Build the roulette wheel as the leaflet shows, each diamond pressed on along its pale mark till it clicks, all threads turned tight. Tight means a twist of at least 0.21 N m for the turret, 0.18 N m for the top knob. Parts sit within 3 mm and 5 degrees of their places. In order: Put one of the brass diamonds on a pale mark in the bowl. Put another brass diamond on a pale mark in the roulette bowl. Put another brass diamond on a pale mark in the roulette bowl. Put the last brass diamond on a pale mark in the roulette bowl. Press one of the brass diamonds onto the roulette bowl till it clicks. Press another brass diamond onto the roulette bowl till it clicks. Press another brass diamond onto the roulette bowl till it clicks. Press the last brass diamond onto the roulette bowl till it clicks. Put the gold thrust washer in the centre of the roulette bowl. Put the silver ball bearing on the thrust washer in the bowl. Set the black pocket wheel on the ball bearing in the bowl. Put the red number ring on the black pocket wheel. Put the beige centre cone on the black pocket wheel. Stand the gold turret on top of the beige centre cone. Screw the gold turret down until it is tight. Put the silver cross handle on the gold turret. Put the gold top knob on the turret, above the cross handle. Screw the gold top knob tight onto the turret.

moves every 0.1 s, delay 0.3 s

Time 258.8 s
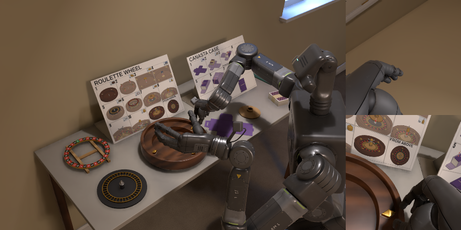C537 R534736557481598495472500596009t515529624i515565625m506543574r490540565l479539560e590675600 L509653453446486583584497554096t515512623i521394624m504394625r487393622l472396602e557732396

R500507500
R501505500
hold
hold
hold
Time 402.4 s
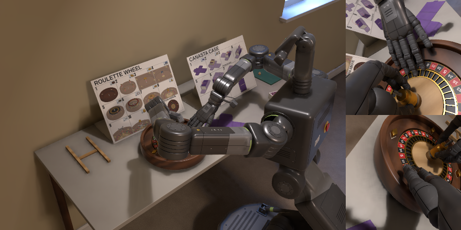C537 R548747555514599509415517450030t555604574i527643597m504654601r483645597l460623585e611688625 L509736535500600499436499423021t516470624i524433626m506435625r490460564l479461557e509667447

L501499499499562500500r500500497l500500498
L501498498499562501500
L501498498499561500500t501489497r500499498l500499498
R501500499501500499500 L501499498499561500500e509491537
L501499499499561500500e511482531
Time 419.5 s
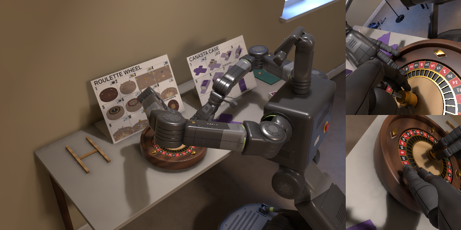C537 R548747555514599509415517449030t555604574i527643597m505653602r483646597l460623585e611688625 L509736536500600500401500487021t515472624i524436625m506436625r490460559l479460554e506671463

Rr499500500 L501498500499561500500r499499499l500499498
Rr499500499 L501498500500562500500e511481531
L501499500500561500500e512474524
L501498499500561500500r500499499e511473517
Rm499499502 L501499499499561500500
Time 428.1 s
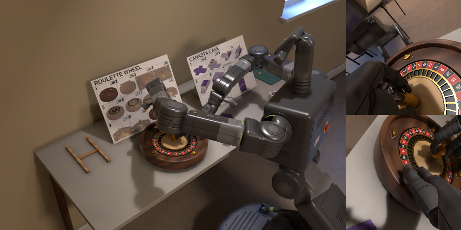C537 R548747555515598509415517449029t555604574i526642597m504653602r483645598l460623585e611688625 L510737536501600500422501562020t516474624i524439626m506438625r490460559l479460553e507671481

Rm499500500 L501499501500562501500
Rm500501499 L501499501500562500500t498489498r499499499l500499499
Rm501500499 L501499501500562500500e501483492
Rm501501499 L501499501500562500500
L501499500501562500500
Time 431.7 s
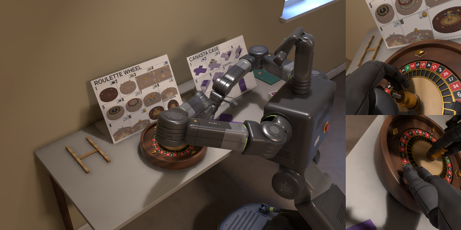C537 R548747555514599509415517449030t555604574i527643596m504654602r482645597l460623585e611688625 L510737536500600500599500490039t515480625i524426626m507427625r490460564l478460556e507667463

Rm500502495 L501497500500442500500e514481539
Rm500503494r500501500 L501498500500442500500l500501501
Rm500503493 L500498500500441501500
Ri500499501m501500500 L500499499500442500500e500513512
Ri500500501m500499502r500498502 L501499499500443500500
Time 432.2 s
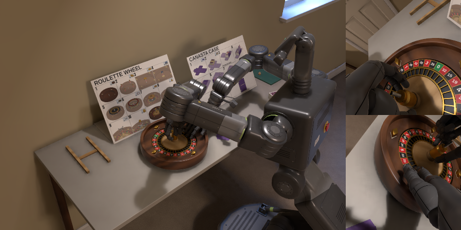C537 R548747555514599509415517449030t555604574i527643596m504654601r482645598l460623585e611688625 L510737536500600500565500576038t515479625i524427626m507427625r490460566l479460559e511659486

Rr500497503 L501499499500443500500
Rm500498503r500498501 L501500499500443500500
Rr500500499 L500499499500443500500
Rm500499502 L500499499500443501500e493505477
Rr500499500 L500499499501442501500
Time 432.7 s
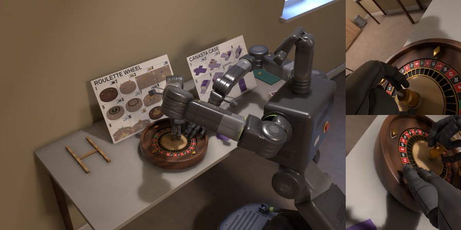C537 R548747555514599509415517450030t555604574i527644597m504654600r482645598l460623585e611688625 L510737536500600499473501596038t515479625i524427626m507427625r490460566l478461560e511665490

Rr500499501 L501499499501442501500
Rr500500501 L501499499500443500500
Ri500501498r500502499 L501498500500443500500
Ri499500500r500501500 L501499500500443500500
L501499499501443501500
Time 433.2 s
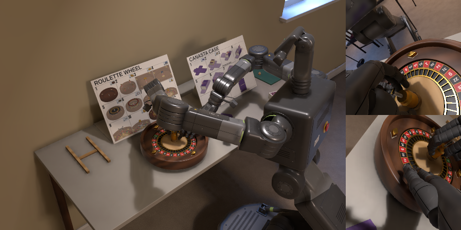C537 R548747555514599509415517449030t555604574i527644597m504654602r482644597l460623585e611688625 L510737536499600499405500532038t515479625i524427626m507427625r490460566l478461560e507668478

Ri500499501r500499501 L501499499501443501500
L502498499501442501500
L502498500501447501500
L502498500501455500500e509492471
L502499501501470500500
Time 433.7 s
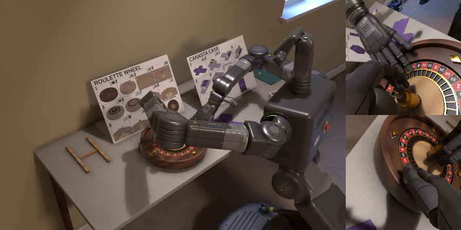C537 R548747555514599509415517450030t555604574i526644597m504653602r482645597l460623585e611688625 L509737536500600499420499441038t515479625i524427626m507427625r490460566l478461560e508666454

L502499501501485500500
L502498501500495500500
hold
L501499500
Lt500497500i500504500m500503500
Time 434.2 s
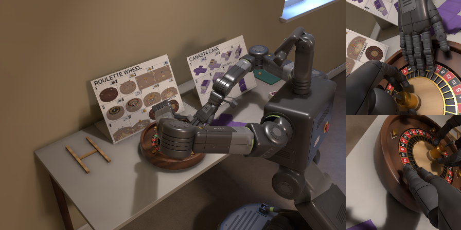C537 R548747555514599509415517450030t555604574i527643597m504653602r482645597l460623585e611688625 L510737536500600500471500404038t515479625i524427626m507427625r490460566l478461560e511662442

L500499499t500494500i500507500m500505500
Rm500500501 L500499498m500505500
L500499499500501501500t499495500i500507500m500505500
Lt499495500i500507500m500505500
L501499500500502500500t500495499i500507499m500505500
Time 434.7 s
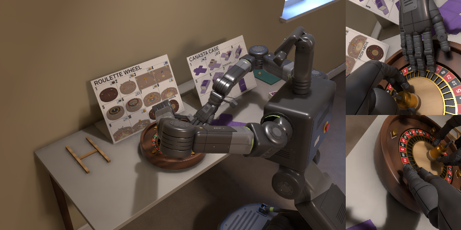C537 R548747555514599509415517449030t555604574i527643597m504653602r482645597l460623585e611688625 L509737536500600500472500404029t516476625i524432626m507431625r490460566l478461560e511661442

L501499500500503500500t500500499i499501499m500505500
L501499500500509500500t500494498i499504498m500501499
L501499500500517500500t500489497i499506498m500502498r500500497l501499498
L501499500499533500500t500488497i499508498m500503498
Rm499500500 L501499500499549500500t500489498r500500497l501500497
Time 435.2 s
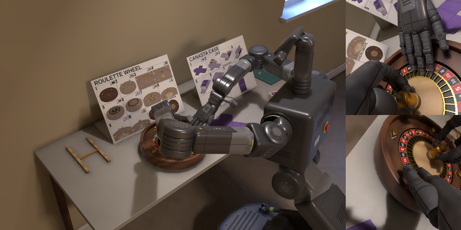C537 R548747555514599509415517449030t555604574i527643597m504654602r482645597l460623585e611688625 L509737536500600500469500405023t515474624i524436626m507436626r490460566l478461560e511662442

L501498500500559500500r500500497l501500498
L501498501500561499500m499504499r500500497l500500498
L501499500500561500500t500489497i498508498m499505498r500500497l500500498
Rm499500499 L502499500500562500500r500500497l500500498
Rm499500499 L502499500500561500500m500505498l500499498e503499553
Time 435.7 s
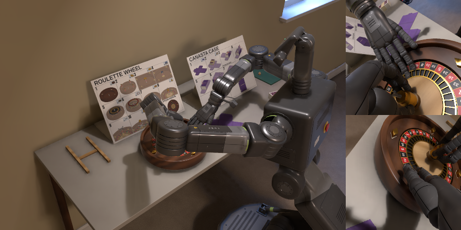C537 R548747555514599509415517449030t555604574i527643597m504654602r482645597l460623585e611688625 L509737535500600499415499447021t515472624i525436626m507435625r490460562l479460556e507669452

Rm499500498 L501499500499561500500r500499497l500499498
Rm500501498 L501499500499561501500
Rm500501497 L501499500499562501500t500488497l500499498e508495538
Rm500501496 L501499500499561501500e511482531
Rm499502495 L500499500499561501500r500499499e513473526
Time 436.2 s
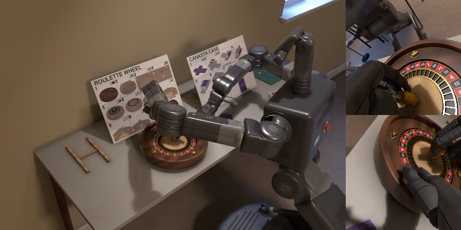C537 R548747555514599509415517449029t555604574i527643597m504653603r482645597l460623585e611688625 L509737536500600500410500544020t515472624i524437626m506436625r490459558l478459553e507671477

Rm499503494 L500498499500562501500e512471518
Rm500500499 L501499499500562500500
Rm500500501 L501499499500562500500t499488497r499498499
L500499499500561501500e502484491
Rm500498504 L500499499500562501500
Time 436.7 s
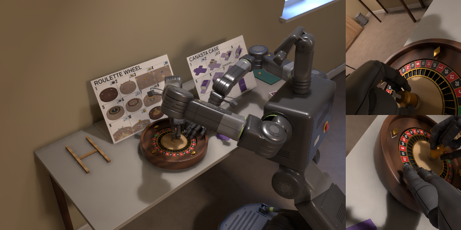C537 R548747555515598509415517449030t555604574i527643597m504654599r482645597l460623585e611688625 L509737536500600500491500600020t516472624i524437626m506436625r490458556l478458551e511663490

Rm500499502 L501499499500561500500
Rm500500501 L501499499500553500500
L501498499500542500500
L501498499500524500500t497489497
L501499499500510500500
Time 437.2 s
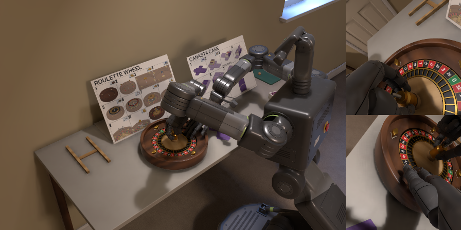C537 R548747555514599509415517449030t555604574i527643597m504653602r482645597l460623585e611688625 L509737536500600499580500561020t516472624i524437626m506436625r490457556l478458551e512656485

hold
hold
Rr500499501
Lt498494499i500504499m500502500
Lt500499500i500501500m500501500
Rm499499500 Lt500501500i500499500m500499500
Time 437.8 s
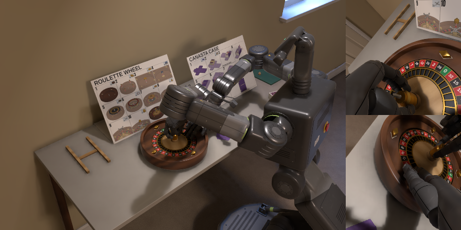C537 R548747555514599509415517449030t555604574i527643597m505654602r482645597l460623585e611688625 L509737536500600499594500535020t516472624i524437626m506436625r490457556l478458551e511654478

Lt500501500i499498500m500498500
Rm499500499 L501499500500497500500t499502500i499498500m500497500
Rm499500500 L501499500500494501500t499503500i500497500m500497500
L501499500500485501500t499508499i500490499m500492500r500502504l501502502
Rm500500501 L501499500500474500500t499508499i500490499m500491500r500501503l501503503
L500499500501464500500t499506500r500502507l500502505
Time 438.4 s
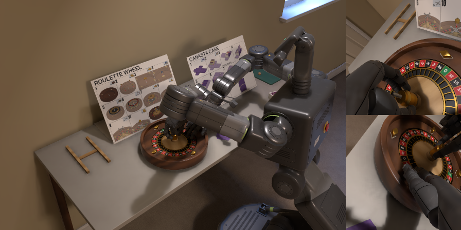C537 R548747555514599509415517449030t555604574i527643597m504654601r482645597l460623585e611688625 L509737535500600499593500536025t517474625i524434626m506434625r490457556l478458551e511654478

L500499500500460500500r500500504
R501500500m501500500 L501498500500468502500r500500504l501500503
R501501500 L503499500499483503500r500500502l501500502
R501503500 L504499501498495504500r500500502
R501504499 L503499501497500504500r500500502l500500502
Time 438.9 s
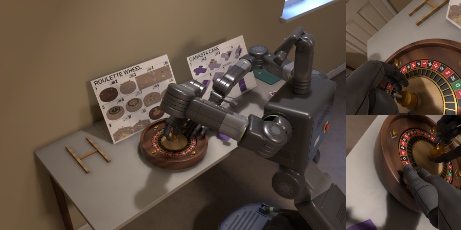C537 R548747555514599509415517449030t555604574i527643597m504654602r482645597l460623585e611688625 L509737536500600500569500573044t515483624i524423625m506424625r490459562l478461556e512657485

R501506500 L503499501497500504500
R500507500 L502499501498500503500r500501501
R501507500
Rm500499501
hold
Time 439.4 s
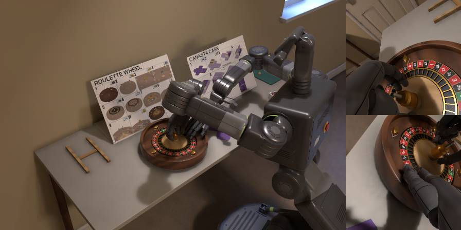C537 R548748555514599509415517449030t555604574i527643597m505654601r482645597l460623585e611689625 L510737536494600496557507582045t515483625i524423625m506424625r490459565l478461559e513658491

R500504499m500498502
Rr500498502 Lm501500500
hold
Ri499499501m499498502r500498502
L500500498
Rm499498503r500498503
Rm500497503
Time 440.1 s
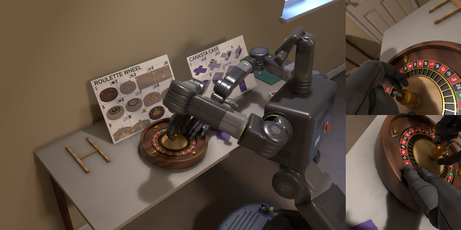C537 R548749555511599508415514449030t555604574i527644596m505654601r482645597l460623585e612690625 L510737536493600495556508582044t515483625i524423625m507424625r490460566l478461559e513658492

L500499499
Ri500499501
Rm500498503r500498502
Ri500499502 L500499499t500497500i500502500m500502500
L499499499t500495500i500505500m500505500
R501504500i500499501 L499500498t500495500
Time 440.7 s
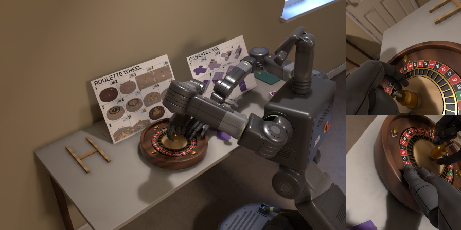C537 R548749555511599508415514449030t555604574i527643597m504653601r482645597l460623585e612690625 L510737536493600495556508582044t515483625i524423625m507424625r490460566l478461559e513658491

Ri499500500 L499500498t500495500i500504500m500505500
Rm500497503 Lt500496500i500504500m500505500
Ri500499501 Lt500495500i500504500m500505500
Ri500499501 Lt500495500i500504500m500505500
L500499500500502500500t500495500i500504500m500505500
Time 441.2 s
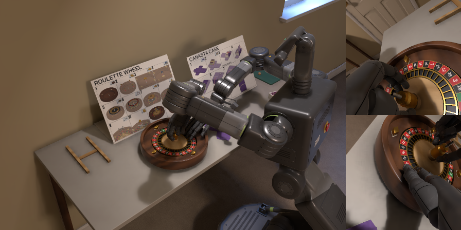C537 R548749555511599508415514449030t555604574i527644597m504654602r482645597l460623585e612690625 L510737536493600495556508582032t515477625i524429625m507430625r490460566l478461559e513658491

Rm499497504 L500499500500504500500t500500499i500504500m500505500
L500499499499509500500i500504500m500505500
L499499499499514500500t500501500i500504500m499500500
L499499500499519499500i500505500
L499499501499521499500t500493499i500503499m500504499
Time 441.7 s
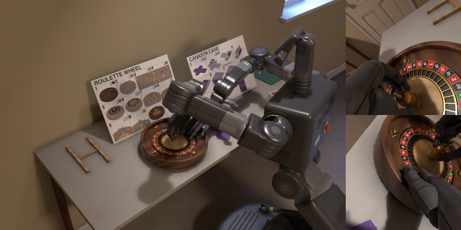C537 R548749555511599508415514449030t555604574i527644597m504654602r482645597l460623585e612690625 L510737536493600495559508580023t515474624i524435625m507437626r490460566l478461559e513658491

L500499501499521499500t501479494i498508497m500512496r500500498l501499498
L500499501498521499500t502472490i498512495m500516493r500500497
L500499501498521499500m499515493r500500497l501499497
L500499501499522499500t500471489i498513495m499516492r500500497
Rm499497503 L500498501499522499500t500468486i498514494m499518491r500500497l500500498
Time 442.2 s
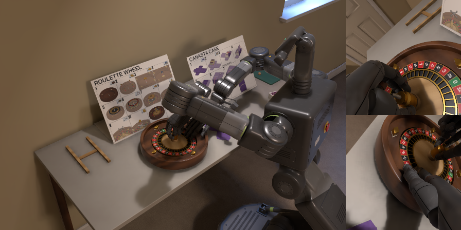C537 R548749555511599508415514449030t555604574i527644597m504653602r482645598l460623585e612690625 L510737536493600495581509557020t517473624i523438625m506438626r490460565l479461558e512656488

Ri500499501 L501498501499522499500t500465484i497516493m499519490r500500497l500500498
L501498501499522499500t499465485i497516494r500500497l500500498
L501498501499520499500t498466485r500499497l500499498
L501497500500514499500t497467485l500499498
Rr500499501 L501497500500506500500
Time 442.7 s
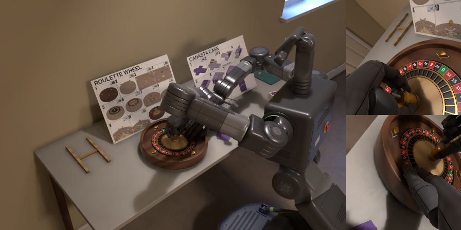C537 R548749555511599508415514449030t555604574i527643597m504653602r482645598l460623585e612690625 L510738536493600495597508524016t520471624i523439624m503440624r490460560l479460555e512655482

Lt495467485i498517493r500499498l500499498
hold
Lt493467485m505517491r500499499
hold
hold
